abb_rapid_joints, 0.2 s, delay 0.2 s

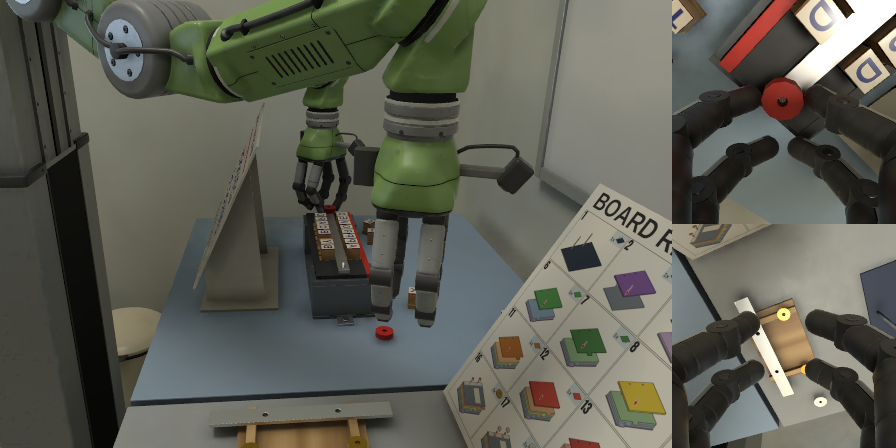R joints 39 -27 80 53 130 135 -160, 376 -442 192, 0 0 -100, -34 -94 0, 28, tips 18 -22 147, 18 21 147, -18 22 147, -18 -22 147. L joints -15 -53 80 63 35 -109 94, 346 126 88, -1 0 -100, -72 -70 1, 26, tips 20 20 146, 18 -22 146, -18 -11 145, -18 11 145. Torso joints 809. Base. Camera 258 -884 434, 11 93 -36, 99 -11 2
T_ROB_R: MoveAbsJ [39.4,-26.8,79.8,53.2,129.6,134.8,-159.6], vmax, fine, tool0;
T_ROB_R: g_MoveTo 27.8;
T_ROB_R: Set_thumb [18.4,-22.3,146.5];
T_ROB_R: Set_index [18.4,21.5,146.7];
T_ROB_R: Set_middle [-18.4,22.1,146.6];
T_ROB_R: Set_ring [-18.4,-22.0,146.5];
T_ROB_L: MoveAbsJ [-14.9,-53.3,79.7,62.8,35.1,-108.9,94.0], vmax, fine, tool0;
T_ROB_L: g_MoveTo 25.7;
T_ROB_L: Set_thumb [20.1,19.7,145.8];
T_ROB_L: Set_index [18.4,-22.0,146.2];
T_ROB_L: Set_middle [-18.4,-10.8,145.3];
T_ROB_L: Set_ring [-18.4,10.6,145.4];
Set_torso [809.4];
Set_base [0.0,0.0,0.0];

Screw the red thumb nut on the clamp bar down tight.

T_ROB_R: g_MoveTo 27.6;
T_ROB_R: Set_thumb [18.4,-21.5,146.5];
T_ROB_R: Set_index [18.4,21.6,146.6];
T_ROB_R: Set_middle [-18.4,22.2,146.6];
T_ROB_R: Set_ring [-18.4,-22.1,146.5];
T_ROB_L: MoveAbsJ [-14.7,-53.1,79.7,63.0,35.4,-109.7,90.9], vmax, fine, tool0;
T_ROB_L: g_MoveTo 34.4;
T_ROB_L: Set_thumb [18.8,25.2,146.2];
T_ROB_L: Set_index [18.4,-25.1,146.2];
T_ROB_L: Set_middle [-18.4,-23.3,146.3];
T_ROB_L: Set_ring [-18.4,24.1,146.2];
Set_base [0.1,0.0,0.0];
